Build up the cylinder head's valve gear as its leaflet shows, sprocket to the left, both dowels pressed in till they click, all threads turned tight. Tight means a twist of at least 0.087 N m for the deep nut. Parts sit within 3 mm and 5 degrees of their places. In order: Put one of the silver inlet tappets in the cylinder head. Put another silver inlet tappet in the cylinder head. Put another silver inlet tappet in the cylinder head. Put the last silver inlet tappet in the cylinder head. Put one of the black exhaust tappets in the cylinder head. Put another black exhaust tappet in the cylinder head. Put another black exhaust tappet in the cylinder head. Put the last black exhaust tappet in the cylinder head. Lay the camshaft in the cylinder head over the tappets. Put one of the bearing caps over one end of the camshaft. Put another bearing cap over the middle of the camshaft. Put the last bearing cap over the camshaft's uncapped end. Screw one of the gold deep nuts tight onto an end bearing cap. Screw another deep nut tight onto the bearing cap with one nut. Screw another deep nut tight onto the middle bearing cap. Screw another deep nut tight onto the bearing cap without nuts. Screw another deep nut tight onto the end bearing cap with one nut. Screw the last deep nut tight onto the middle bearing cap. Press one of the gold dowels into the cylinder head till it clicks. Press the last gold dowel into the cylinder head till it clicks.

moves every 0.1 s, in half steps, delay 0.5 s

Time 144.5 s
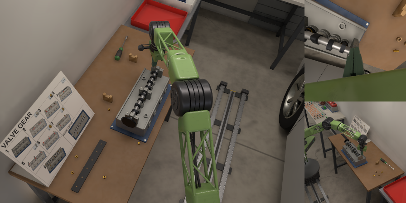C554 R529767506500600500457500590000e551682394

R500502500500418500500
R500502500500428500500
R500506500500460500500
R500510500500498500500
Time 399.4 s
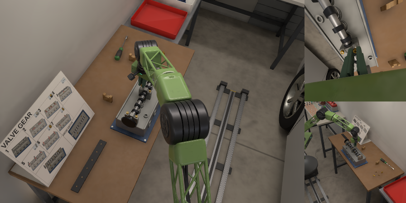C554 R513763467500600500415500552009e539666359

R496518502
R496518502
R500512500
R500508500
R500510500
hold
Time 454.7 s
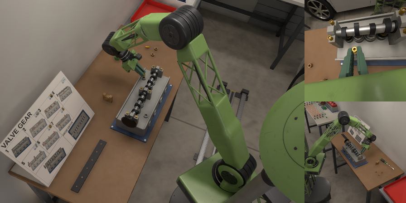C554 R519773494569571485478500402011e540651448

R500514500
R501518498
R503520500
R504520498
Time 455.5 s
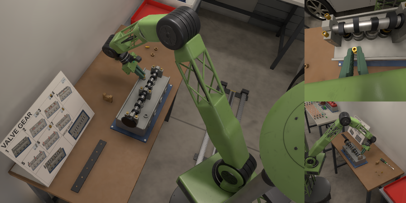C554 R519778494569570484478499402011e538653450

R504520498
hold
hold
R504514498
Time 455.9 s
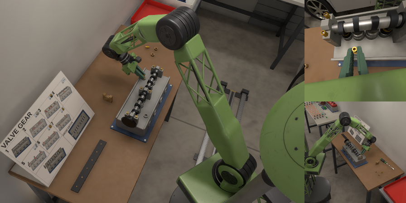C554 R519778494570570484478499402011e537654450

R503510500
R500504500
R498500499
R498498499
hold
hold
R500500500500500500510
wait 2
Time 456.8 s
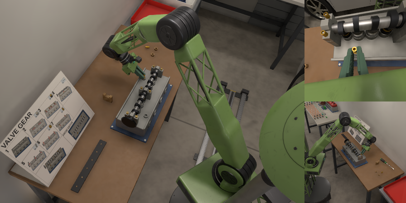C554 R519778494569571484478499402011e538653449

hold
hold
hold
hold
R500498500
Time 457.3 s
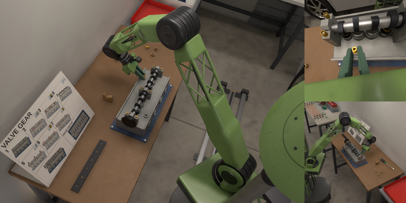C554 R519778494569571484478499402021e538653449

R500494500
R500486500
R500480500
R503476500
R506478499500500500479
R510488497
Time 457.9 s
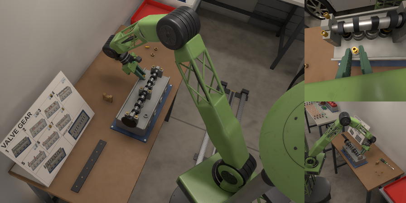C554 R519777494569571484478499402021e538653449

R512502497
R511510499
R506514499
R503514500
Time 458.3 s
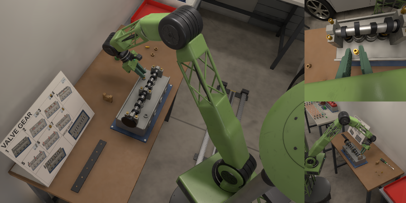C554 R519773494569571484478499402019e540651448

R501512498
R503516500
R503518500
R504518498
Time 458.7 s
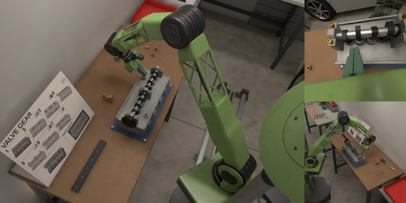C554 R522774494569571484478499402000e541650448

R504520498
hold
hold
R504516498
R504510498
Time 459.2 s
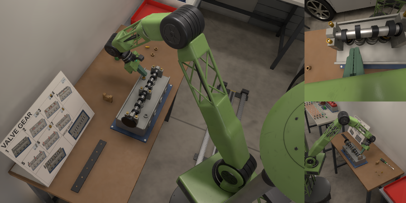C554 R522774494569570484478499402000e541651448

R504498501
R503484502499496502515
R503474515501484506500
R497476530503472512500
R493488545501460518500
R493500555500450523500
R492508559498442526500
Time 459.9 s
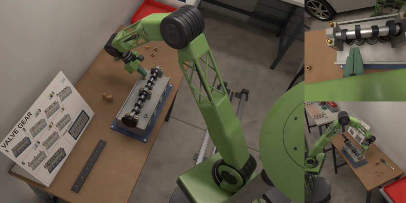C554 R522774494569571484479499402000e542650447

R489512560496440528500
R485518562492438527500
R486520560490438525500
R487520556488440526500
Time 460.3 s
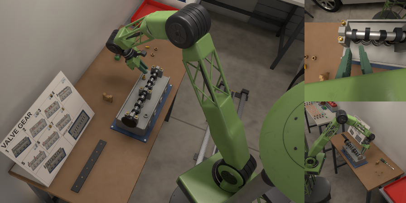C554 R521770501563578500503498400021e547644443

R486518550484442523500
R487516546484446518500
R490516543485450516500
R491516538483452515500
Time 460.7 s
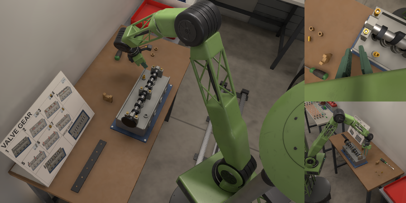C554 R519773514542589520546498411021e555640442

R492514537483454512500
R493516535483454509500
R493514535481454508500
R496514535479454507500
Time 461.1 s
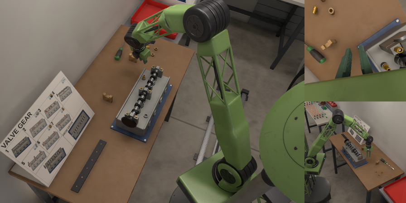C554 R516777525520596522578498438021e561639447

R496514535479452504500
R496516538476448502500
R496516540474444500500
R500518543474442498500
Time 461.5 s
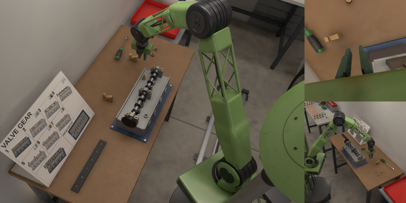C554 R514780534504599511596499473021e564643456

R502516542474440495500
R503518545475440490500
R506518548476440489500
R508516549477438484500
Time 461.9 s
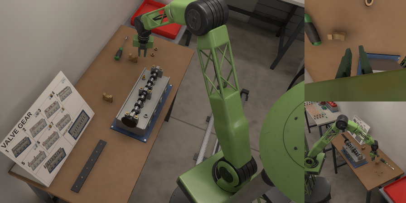C554 R513783541501600497600499506021e563651468

R509514550479438481500
R508516552482440478500
R509514553486440476500
R510514556488440476500
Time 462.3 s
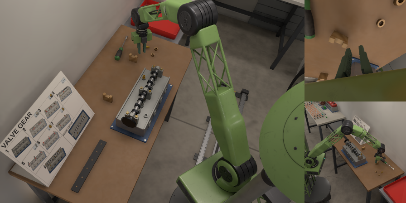C554 R514786550512597480587500549021e557665482

R509512557490440474500
R505512555494444475500
R505510549497450478500
R505504539499460482500
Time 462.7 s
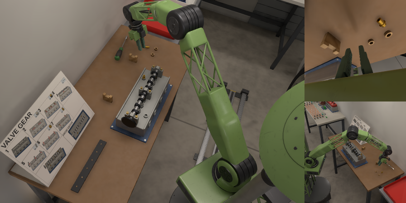C554 R515789561535591476556500583021e548682491

R501506531501472486500
R499502517502482491500
R501500508
R502500504501496498500
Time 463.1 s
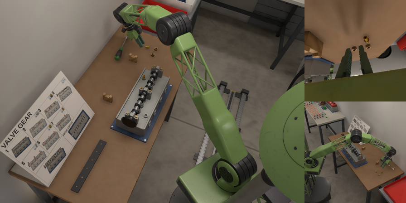C554 R517792573557581489517501599021e540693494

hold
hold
hold
hold
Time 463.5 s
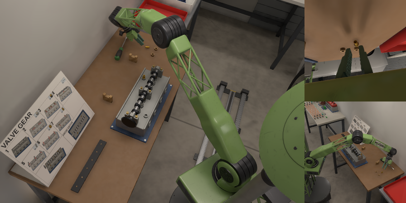C554 R517793579565576500499501600021e537695494

R506506499
R511514499
R516520499
R517522501
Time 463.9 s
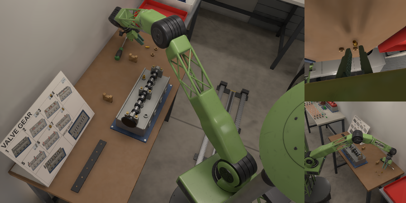C554 R518793579565576501498500600021e537695494

R520524500
R518524499500498500500
R516520499
R513516500500500500479
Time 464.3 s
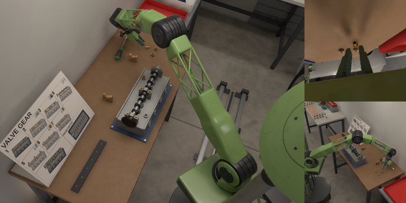C554 R520795579565576501498500600021e538695495

R509508502
hold
R500498500
hold
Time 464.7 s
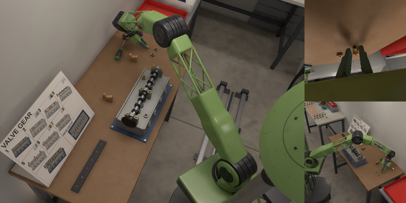C554 R524800579566576502497500600021e540695496

hold
hold
hold
R500490500
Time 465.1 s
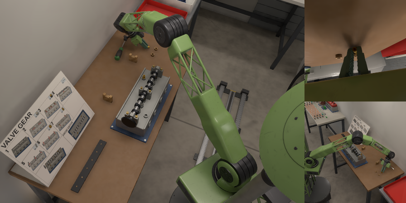C554 R525801579565576502497500600011e540695496

R500476500
R500456500
R500442500
R500432500
R500436500
R500452500
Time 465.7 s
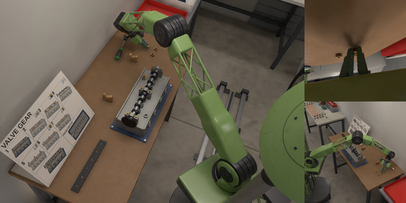C554 R525799579565576502497500600011e540694496

R500470500
R500488500
hold
hold
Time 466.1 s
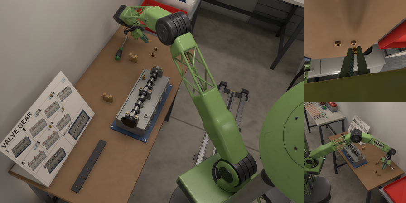C554 R525786579565576502497500600011e543688492

R500500500
B499501500
B496506500
B490515500
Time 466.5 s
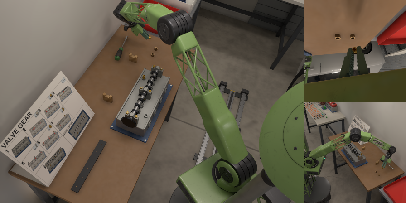C554 R525782579565576502497500600011e543686491

B481526499
B474535499
B469543499
B466548499
B464550499
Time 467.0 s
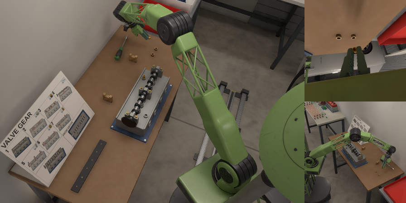C554 R523782576565576501497501600011e542686488

B463550499
B465549499
B468545499
B472537499
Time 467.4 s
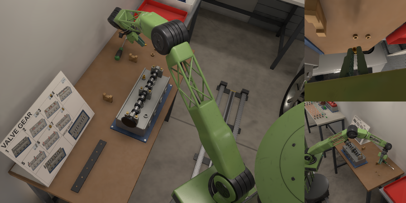C554 R516782556565576501498500600011e534686469

B479529499
B487519500
B494508500
hold
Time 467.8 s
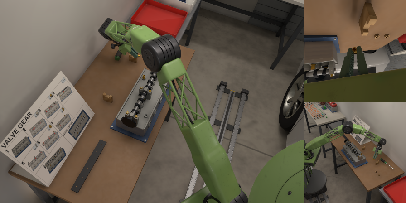C554 R506782532566576501498500600011e524686444

R502502501500500500500
R500500500
hold
hold
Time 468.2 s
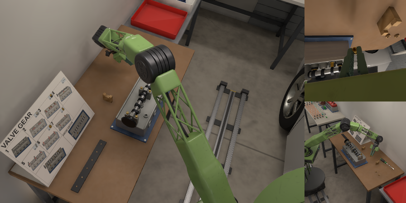C554 R502781522566576501498500600011e520686434

hold
R500498497
R502498494500500503500
R502494484501500508500
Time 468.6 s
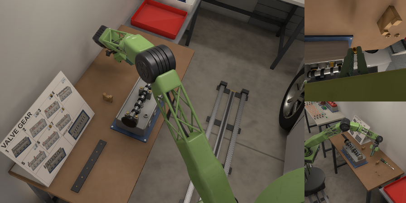C554 R503782522565576501498500600011e521686435

R505488474499500514500
R507478455499502524500
R510474442498502532500
R514464427499502537500
R511462420500502543500
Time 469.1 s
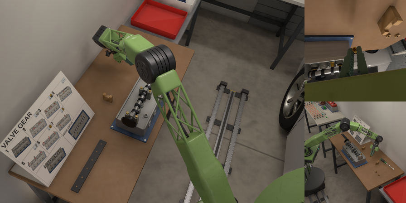C554 R503781521564576501498500600011e522683433

R512458416500502546500
R512456413498502544500
R511458417498502544500
R510458422498502542500
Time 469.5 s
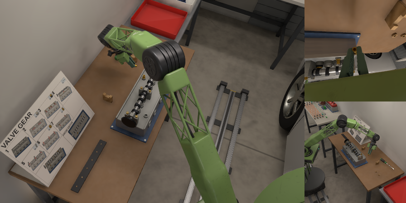C554 R505776509546589501499500600011e532665423

R510464432499502537500
R508470441499502534500
R508480441498500532500
R508490438500500533500
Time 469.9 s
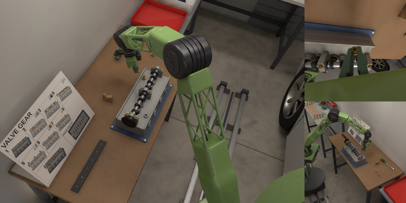C554 R508768493519598501500499600011e548644405

R508496435500502536500
R510494432500502536500
R511496430499502537500
R511496430499500537500
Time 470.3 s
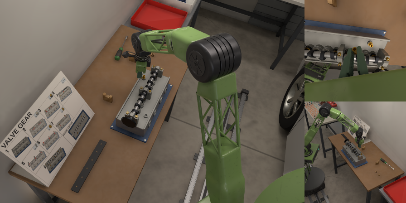C554 R510761476489599500501500600011e561632392

R510496435500500536500
R509498436500500533500
R511502437500500533500
R512508439500500533500
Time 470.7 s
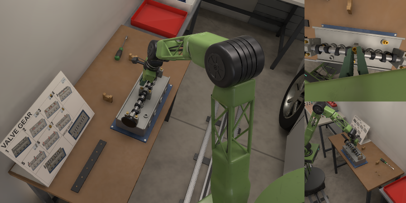C554 R512760464467594501502499600011e571625382

R511518443501502531500
R508538451501502528500
R508552461500500523500
R505548474501500516500
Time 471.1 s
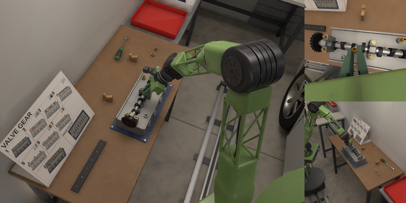C554 R514759449444583502503500600011e579621376

R504532482501500508500
R502518491
R501510498
hold
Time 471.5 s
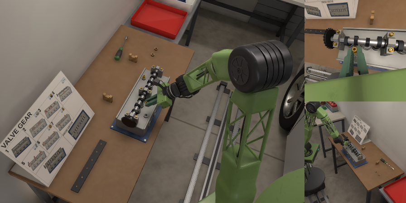C554 R516765437427569503504500600011e580623381

hold
hold
hold
hold
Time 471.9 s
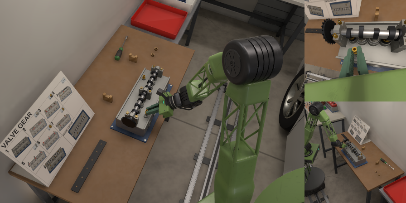C554 R517772434424564504504500600011e580625387

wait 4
R500502500
R499506502
R499510502499500502500
R500512500500500503500
R500514500
R500514500
R500514500
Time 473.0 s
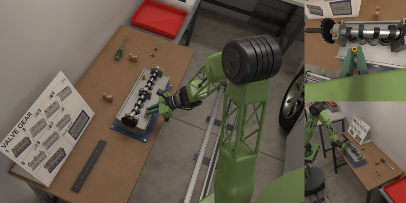C554 R517772434424565503504500600011e579626388

R500512500
R499514502
R497516500
R497520500
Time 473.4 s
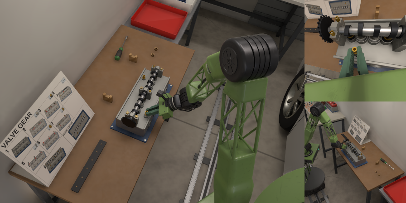C554 R517775435423564504504500600011e578628391

R496520502
R496518502
R494520501
hold
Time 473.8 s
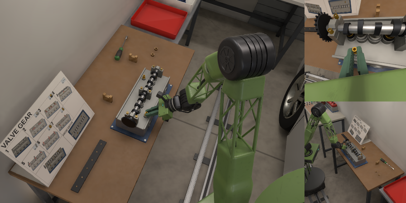C554 R517776434422563503504500600011e578629393

R494522501
hold
hold
R496516502
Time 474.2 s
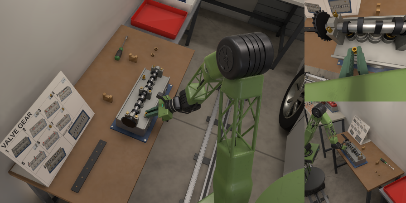C554 R517777434422562504504499600011e578630395

R499510502
R500504500
R502498501
hold
hold
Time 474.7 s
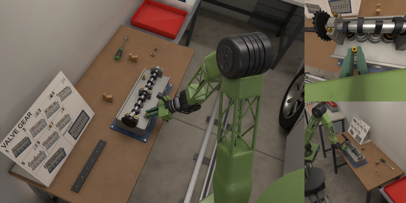C554 R517778434422562504504500600011e578630395

R502498501500500500510
R502500501
hold
hold
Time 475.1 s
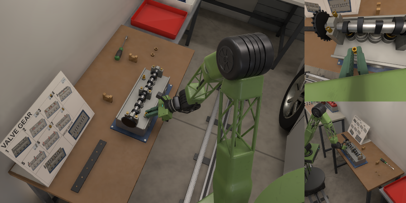C554 R517778434423564503504500600011e578629393

hold
hold
hold
R500498500
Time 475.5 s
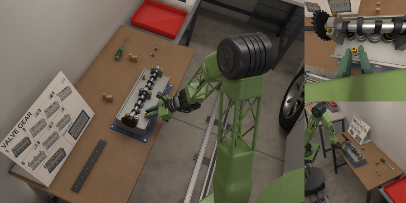C554 R517777435423564503504500600021e578629394

R500494500
R500482500
R500470500
R502452497500500497500
R504440495499500492540
R509438489500500480540
R515444484499500469540
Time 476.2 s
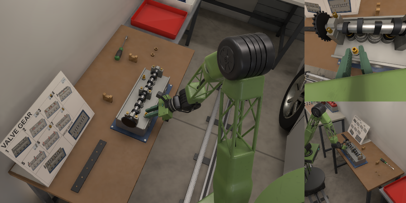C554 R517776435423564503504500600021e578628392

R519448482499500466540
R519456485499500469528
R518462486499500469500
R519462485499500469500
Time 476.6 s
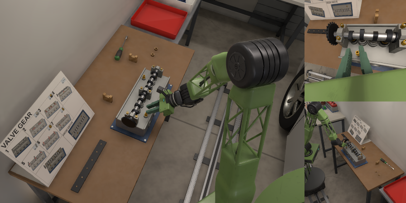C554 R518763433430572503504500600036e582621376

R518462484497500468500
R519462485497500468500
R519462485497500468500
R521460483497500468500
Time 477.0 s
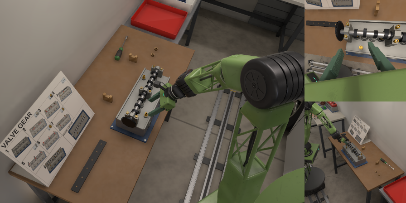C554 R522754430447585502504500600071e585614357

R522456482498500463500
R525450481498500460500
R522458484497500468500
R516472489498500476500
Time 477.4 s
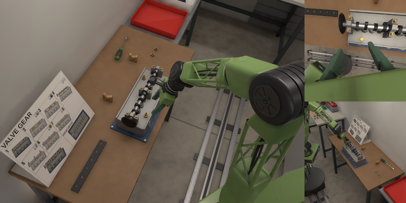C554 R526745426468595501504500600071e587612346

R509484492498500486500
R504492495499500494500
R501498498500498497500
hold
